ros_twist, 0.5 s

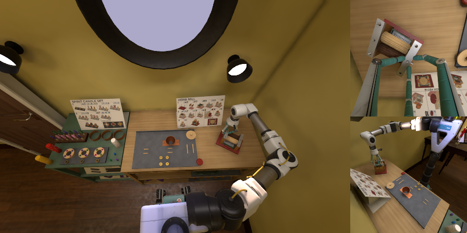R 529 -477 145, -3 -4 -100, 58 81 -5, 27, tips 0 -18 201, 18 11 199, -17 12 199. Base. Camera 46 -18 1183, 54 -4 -84, -8 -100 -1

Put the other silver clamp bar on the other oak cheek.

twist: {linear: {x: 0.000, y: 0.001, z: -0.025}, angular: {x: -0.01, y: 0.01, z: 0.00}}
gripper: {position: 0.012}
thumb: {thumb_x: 0.000, thumb_y: 0.000, thumb_z: 0.000}
index: {index_x: 0.000, index_y: 0.000, index_z: 0.000}
middle: {middle_x: 0.000, middle_y: 0.000, middle_z: 0.000}
cmd_vel: {linear: {x: 0.000, y: 0.000}, angular: {z: 0.000}}
